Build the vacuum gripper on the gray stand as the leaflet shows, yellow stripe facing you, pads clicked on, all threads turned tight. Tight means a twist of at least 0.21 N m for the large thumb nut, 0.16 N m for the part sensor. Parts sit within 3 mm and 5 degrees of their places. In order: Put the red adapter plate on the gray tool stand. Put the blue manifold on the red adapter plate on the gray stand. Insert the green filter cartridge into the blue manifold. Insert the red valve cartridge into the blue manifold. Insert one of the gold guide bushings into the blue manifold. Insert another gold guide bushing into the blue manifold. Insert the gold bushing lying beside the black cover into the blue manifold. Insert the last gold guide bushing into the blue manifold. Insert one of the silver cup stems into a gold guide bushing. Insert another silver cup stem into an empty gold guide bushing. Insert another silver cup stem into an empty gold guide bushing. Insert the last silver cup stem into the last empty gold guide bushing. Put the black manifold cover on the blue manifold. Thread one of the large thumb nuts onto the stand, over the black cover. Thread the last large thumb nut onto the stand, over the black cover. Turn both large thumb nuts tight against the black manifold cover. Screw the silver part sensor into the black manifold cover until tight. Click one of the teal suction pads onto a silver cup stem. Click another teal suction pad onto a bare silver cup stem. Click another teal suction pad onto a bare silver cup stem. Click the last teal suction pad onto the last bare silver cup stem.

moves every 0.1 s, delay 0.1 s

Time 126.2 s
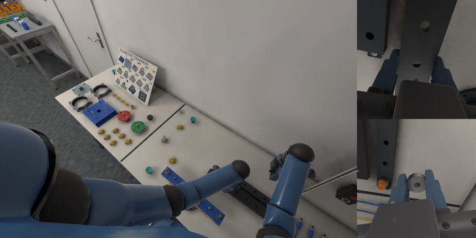C552 R610693316500600500530500595027e568649249 L560715311500600501439500421050e487644277

L472460497501496498500
L465463496501495498500
L461467496501495499500
L459470496502495499500
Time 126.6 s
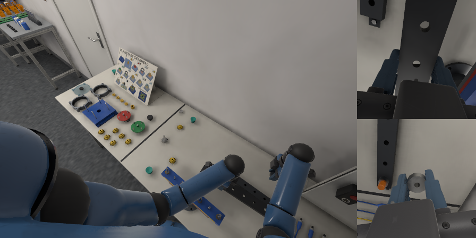C552 R610693316500600500530500595027e568649250 L547699310503600503444504417050e473650271

L457472496502495499500
L455474496501496499500
L454476496501496498500
L456480496503495496500
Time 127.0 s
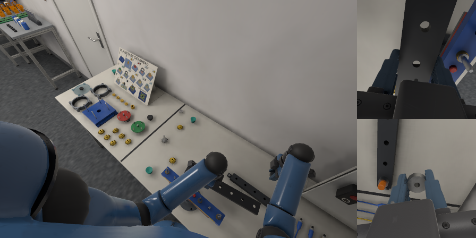C552 R610693316500600500530500595027e568649249 L527687308505600506450507414050e458653264

L457482496504495494500
L455483496504496494500
L453485496504496496500
L452489495502495499500
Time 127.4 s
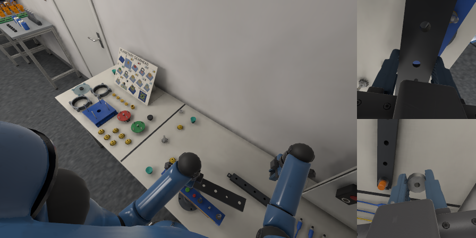C552 R610693316500600500530500595027e568649249 L508679306512599512457516411050e442653252

L455493495500495501500
L465499496498497502500
L477504497497498503500
L489504499
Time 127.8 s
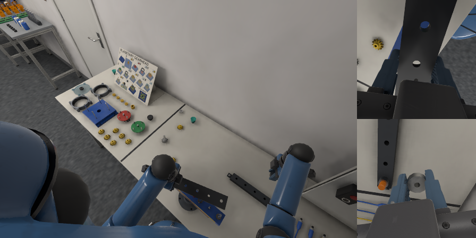C552 R610693316500600500530500595027e569649250 L490677305510599512462515409050e436651242

L497501500499499501500
L500499500499500500500
hold
hold
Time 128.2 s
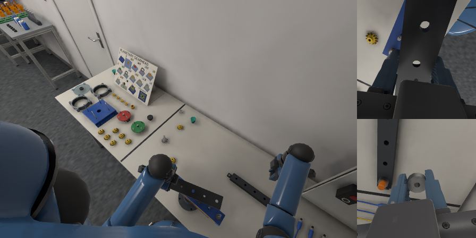C552 R610693316500600500530500595027e568649249 L488678304508599510462512408050e436651242

B500500499
B500500491
B501500476
L501499499500500499500 B502500461
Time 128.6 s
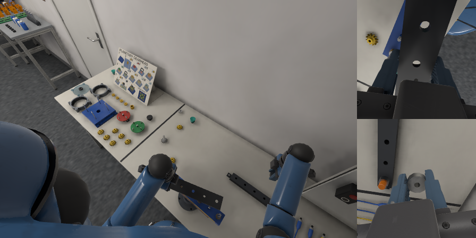C552 R610693316500600500530500595027e569649249 L489678304508599510462512408050e437651243

B503499448
B503499439
B503499435
B503499436
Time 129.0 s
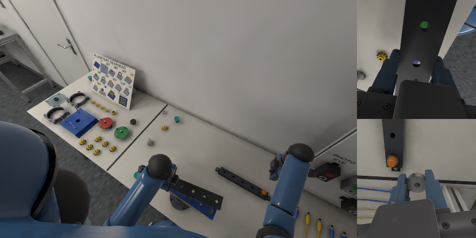C552 R610693316500600500530500595027e569649248 L489678304508599510462513408050e437651243

B503499442
B502499452
B501500466
B500500482
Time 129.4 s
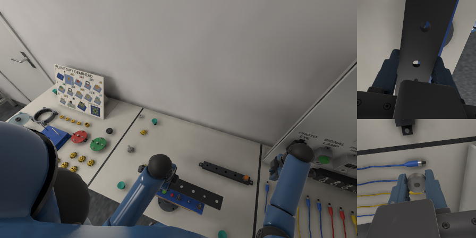C552 R610693316500600500530500595027e568649249 L488678304508599510462512408050e436651243

hold
hold
hold
hold
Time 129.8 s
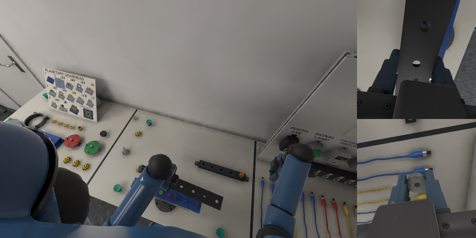C552 R610693316500600500530500595027e569649250 L489678304508599510462513408050e436651242

hold
L491499498499499500500
L481499497498498501500
L474500497499498501500
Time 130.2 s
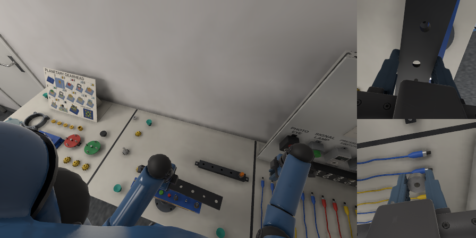C552 R610693316500600500530500595027e568649249 L485678304508599509463511408050e436650239

L470502496499497501500
L469509495498496502500
L471515496496497503500
L482513497494498504500
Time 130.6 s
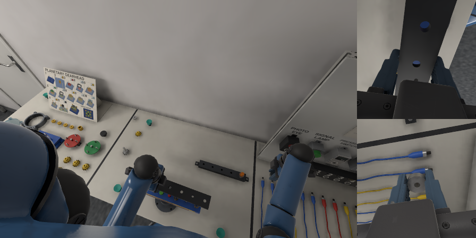C552 R610693316500600500530500595027e569649250 L473681302504600507467508406050e437648230

L494506498494499503500
L500503499496500502500
L501502500
L500501499
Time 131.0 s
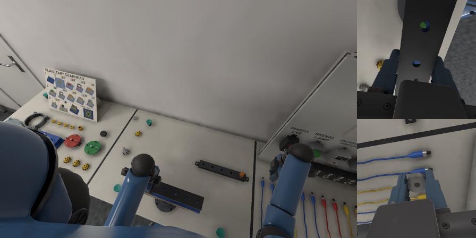C552 R610693316500600500530500595027e568649249 L470685302500600500468500405050e438648232

hold
L500499499
hold
hold
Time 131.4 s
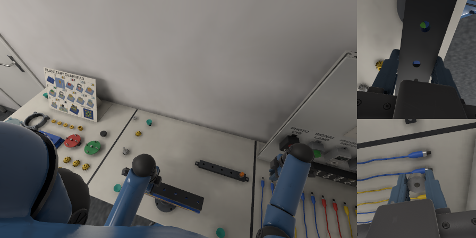C552 R610693316500600500530500595027e569649250 L470685302500600500468500405050e439648232

hold
L500501500500500499500
L501502500
L501503499
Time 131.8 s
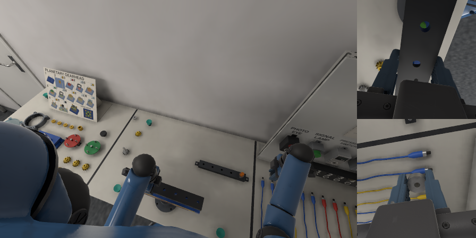C552 R610693316500600500530500595027e568649249 L470686302500600500468500405050e438648231

L501503499500500499500
L500504500
L500505500
L500505500500500499500
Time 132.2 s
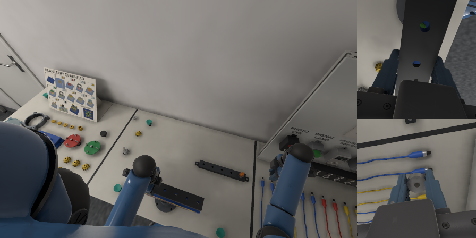C552 R610693316500600500530500595027e568649250 L470688302500600500468500405050e438648231

L500504500
L500504499
L500504499
L500504499
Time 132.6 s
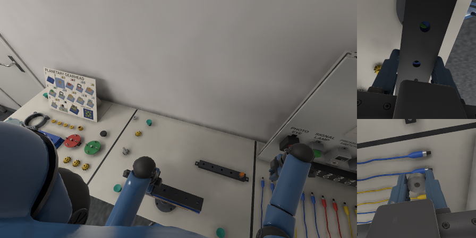C552 R610693316500600500530500595027e568649249 L470691302501600500468500405050e438648230

L500504500
L501504500
L501504500
L500504499
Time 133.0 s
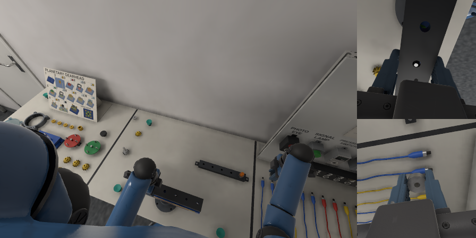C552 R610693316500600500530500595027e568649249 L470693302501600500468500405050e438648230

L500504499
L500504500
L500504500
L500504500
